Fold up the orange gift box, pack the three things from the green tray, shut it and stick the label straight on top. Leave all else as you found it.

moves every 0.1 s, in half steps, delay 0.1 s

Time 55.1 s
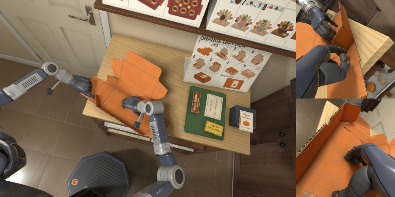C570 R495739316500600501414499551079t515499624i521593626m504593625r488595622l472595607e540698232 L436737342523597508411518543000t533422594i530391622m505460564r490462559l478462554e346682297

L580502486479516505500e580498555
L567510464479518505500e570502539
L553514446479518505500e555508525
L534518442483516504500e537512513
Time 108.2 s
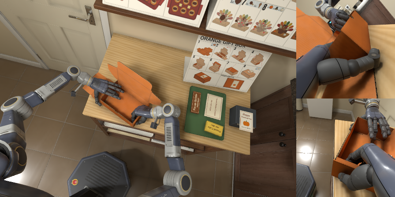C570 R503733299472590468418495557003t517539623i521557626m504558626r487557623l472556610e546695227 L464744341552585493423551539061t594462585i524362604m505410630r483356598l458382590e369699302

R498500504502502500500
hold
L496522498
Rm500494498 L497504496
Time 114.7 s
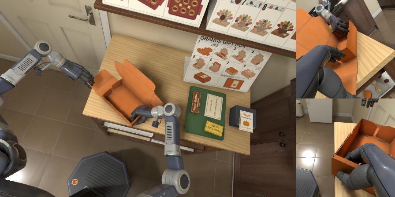C570 R502734299467587464419493558002t521540623i525558626m504557625r488554621l472552609e545696228 L427720348524596488413526542096t515512623i521395624m504394625r488393622l472396602e352674305

hold
hold
hold
Rr501495498l501500500
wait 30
Rm501492496r500494497l500499499
hold
hold
hold
hold
hold
hold
hold
hold
hold
hold
hold
hold
Rl501498499
hold
hold
hold
hold
hold
hold
hold
hold
hold
hold
hold
hold
hold
hold
hold
hold
hold
hold
hold
Rt499528486r502493497l500499500
hold
hold
Rr500495497l501499500
hold
hold
hold
hold
hold
hold
hold
hold
hold
hold
hold
hold
hold
hold
hold
hold
hold
hold
hold
hold
hold
hold
hold
hold
hold
hold
hold
hold
R501508494502500496500
R499508496507500493500
R501508496507498493500
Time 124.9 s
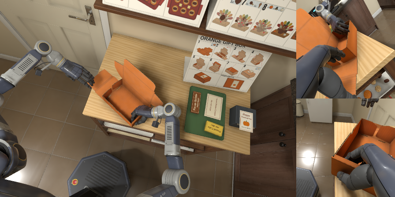C570 R502734299468588465419493558002t521540623i525558626m505557625r488554621l473552609e545696228 L427720348524596488413526542096t515512623i521395624m504394625r488393622l472396602e352674305

R502508496505496495500 L498502498
R505508495502492496500 L486516500499492494500
R507506495502488498500 L471530504496484485500
R507506493500488498500m499491496r501496499l500501500 L461540505495480479500
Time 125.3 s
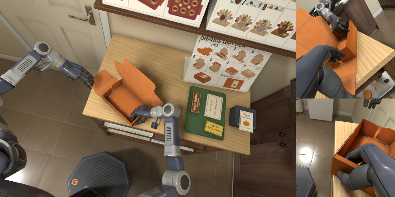C570 R502734299471590467417493555002t522540623i526559626m505556625r488554620l473552609e545696228 L426721348526596489412528539096t515512623i521395624m504394625r488393621l472396602e351676303

R507506493500488498500e502486514 L459544507493476477500e481548461
R507506491500488498500 L459546507493476479500
R509506491500488498500m501494497l500499500 L459548507495478479500
R509506493500488498500 L461552505495478477500
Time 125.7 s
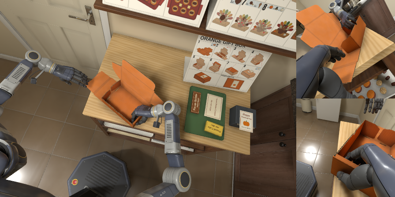C570 R503734299474590466412493548002t522540623i526559626m503555625r489553621l473553609e545694230 L417731350543590490413544522096t515512623i521395624m504394625r488393621l472396602e346687294

R507504493500486498500 L463560505493480475500
R507504493498486498500 L471560506495484477500
R507504493498488498500 L479554505498490482500e528526504
R505504495 L490530501499494490500
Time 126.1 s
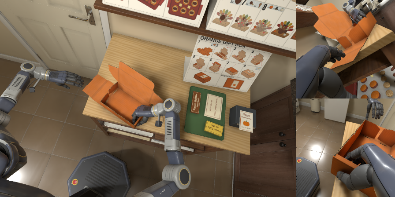C570 R505734298478590463408494539002t522540623i526559626m504556625r489553621l473551609e545692233 L410743352560580494421561507096t515512623i521395624m504394625r488393621l472396602e349698289

L498508498
hold
hold
hold
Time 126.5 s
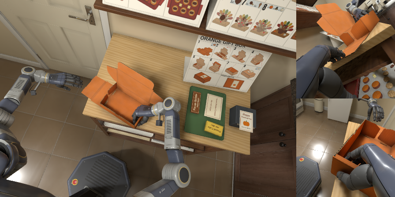C570 R505734298479590462407494537002t522540623i526559626m504556625r489553621l473551609e544691234 L408747352564577495424564505096t515512623i521395624m504394625r488393621l472396602e351700289

hold
hold
L500496498
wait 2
L502498498
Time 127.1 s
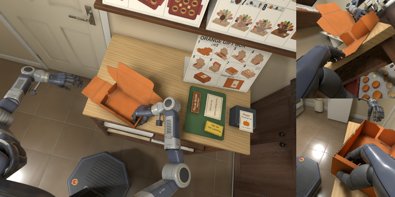C570 R505734298479590462407494537002t522540623i526559626m504556625r489553621l473551609e544691234 L408747353564577495423564505096t515512623i521395624m504394625r488393621l472396602e351699289

Rt498528486m501493496r500498499l500501500
hold
hold
hold
hold
hold
hold
hold
hold
hold
hold
hold
hold
hold
hold
hold
hold
Rt497528486l500499500
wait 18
Rt496529485l499501500
hold
hold
hold
hold
hold
R501512496 L511516506502498498500
R501518496 L524532513502496496500
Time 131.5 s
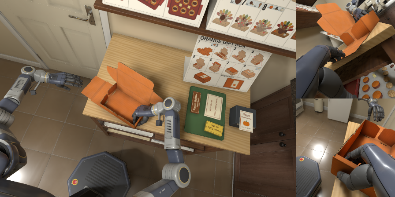C570 R505734298479590462407494537002t522540623i526559626m504556625r488553621l472552609e544691234 L408747353564577495423564505096t515512623i521395624m504394625r488393621l472396602e351699289

L534540515501496496500
Rt498528486 L537538513501496494500
L538524499501500492500
L538506487499506492500
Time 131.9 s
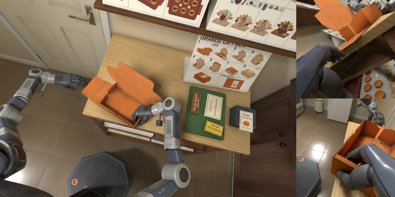C570 R505734298479590462407493537002t522540623i526559626m504556624r488553620l472552609e544691234 L415755356567574497426567503096t515512623i521395624m504394625r488393621l472396602e360702294

L526476489499512494500
L514450498498518498500m501499500
L510438503499520504500
L514438502503522508500
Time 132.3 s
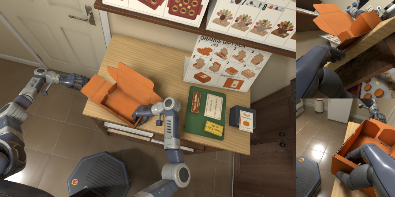C570 R505734298479590462407493537002t523540623i526559626m504555624r488553620l472552609e544691234 L421751354570571491429570509096t515512623i521395624m504394626r488393621l472396602e363702297

L516438500504524513500
L520438501504526517500
L524440499504526517500m500498499
L525442495506524515500
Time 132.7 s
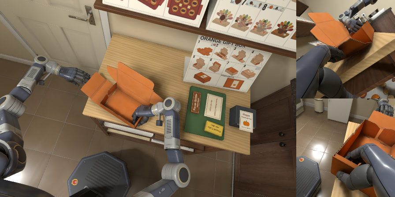C570 R505734298479590462407493537002t523540623i526559626m504555624r488553620l472552609e544691234 L423738355560578481426563524096t515512623i521395624m504395626r488393621l472396602e363694303

L525448493505518511500
L523456493503514508500
L515472494501508504500e504478513
hold
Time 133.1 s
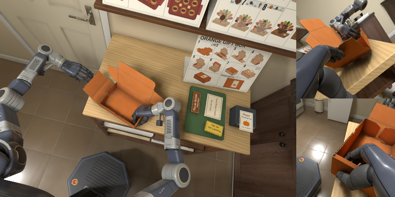C570 R505734298479590462407493537002t523540623i526558626m504555624r488553620l472552609e544691234 L428727354549584475425555537096t515512623i521395624m504394625r488393621l472396602e365687308

hold
hold
Lm499498500
hold
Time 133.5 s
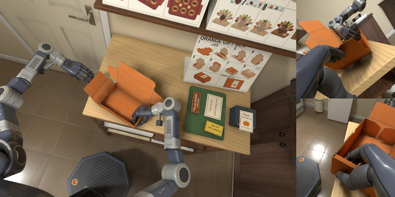C570 R505734298479590462407493537002t523540623i526558626m504555624r488553620l472552609e544691234 L429726353548584475425555538096t515512623i521395624m504394625r488393621l472396602e365685308

hold
hold
hold
hold
hold
hold
Lm500499499
hold
hold
Lm501499500
hold
hold
hold
hold
hold
hold
Lm500499500
hold
hold
hold
hold
hold
hold
hold
Lm500499500
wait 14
Lm499499499
hold
L511488495503504504500
L525468491507510509500
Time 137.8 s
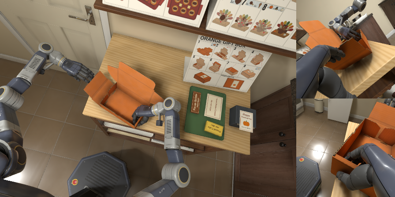C570 R505734298479590462407493537002t523540623i526558626m504555624r488553620l472552609e544691234 L429726353549584475425555538096t515512623i521395624m504394625r488393621l472396602e365685308

L537454483508510513500m500498500
L544450475510508517500
L548456470508504517500e491470507
L553466467508500513500m501499500e493478505
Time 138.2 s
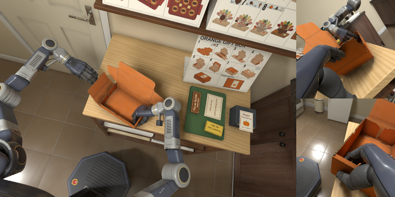C570 R505734298479590462407493537002t523540623i526558626m504555624r488553620l472552609e544691234 L435717350538590477423544546096t515512623i521395624m503393625r488393621l472396602e364680310

L557476463509500511500e498482504
L559482461508500513500e507482509
L560492459508500513500e513482512
L560500457508500513500
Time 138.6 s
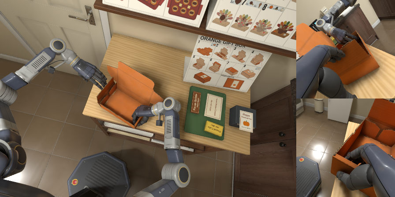C570 R505734298479590462407493537002t523540623i526559626m504555624r488553620l472552609e544691234 L447712343528595483419533549096t515512623i521395624m504394625r488393621l472396602e363675311

L550516460504500513500
L537538464498500512500
L522548473491500507500
L508548485488500500500m501497500e514524500
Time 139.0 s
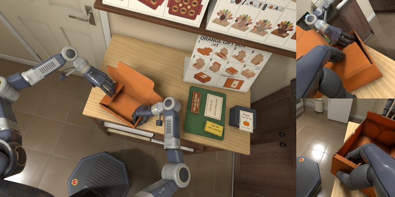C570 R505734298479590462407493537002t523540623i526559626m504555624r488553620l472552609e544691234 L458716335518597486416523549096t515512623i521395624m504394625r488393621l472396602e367674313

L501534494490500499500
R501516496 L498514498
Lm500501500
L500500498m500502500
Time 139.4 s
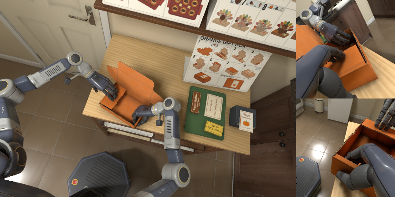C570 R505734298479590462407493537002t523540623i526559626m504555624r488553620l472552609e544691234 L459723333518596479416526548096t515512623i521395624m504391625r488393621l472396602e368678313

hold
Lm500503501
hold
Lm500504501
hold
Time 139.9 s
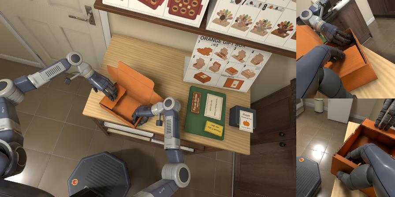C570 R505734298479590462407493537002t523540623i526559626m504555624r488553620l472552609e544691234 L459723332518596479416526548096t515512623i521395624m504391625r488393621l472396602e368678313

Lm501504501
Lm501504501
hold
hold
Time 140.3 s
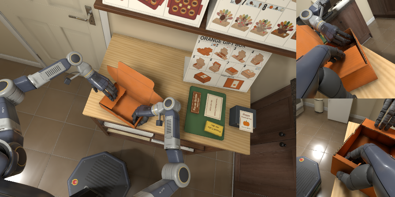C570 R505734298479590462407493537002t523540623i526559626m504555624r488553620l472552609e544691234 L459723333518596479416526548096t515512623i521395624m504393625r488393621l472396602e368678313

hold
Lm500503500
hold
hold
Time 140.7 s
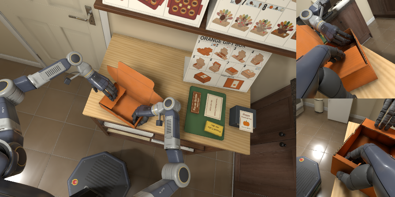C570 R505734298479590462407493537002t523540623i526559626m504555624r488553620l472552609e544691234 L459723333518596479416526548096t515512623i521395624m504394625r488393621l472396602e368678313

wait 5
Lm500501500
hold
hold
Lm499501501
hold
